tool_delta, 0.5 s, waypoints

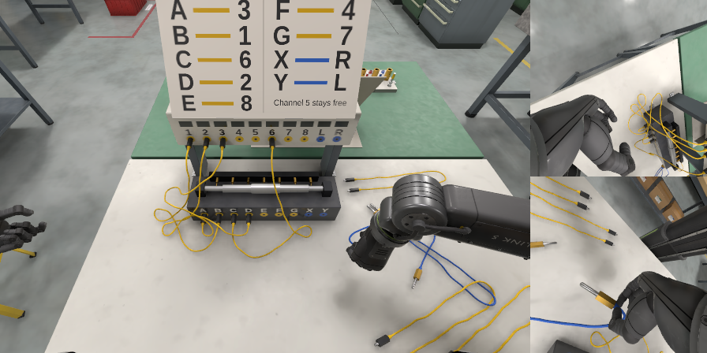R 204 516 204, -9 83 55, -18 53 -83, 0, tips 14 31 90, 16 44 91, 6 38 53, -8 37 47, -18 35 42. L -441 439 230, 92 16 36, 18 -98 0, 23, tips 14 -15 91, 14 -64 92, 6 -37 62, -8 -34 55, -18 -33 50. Base. Head 0 53. Camera 677, 0 80 61, 100 0 0

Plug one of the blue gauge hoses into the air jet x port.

R462516520510475456500t502513493i503488492m500500500r500499500l501499501 L500500500500500500501t500501501i500500500m500500500r500500499l500500500
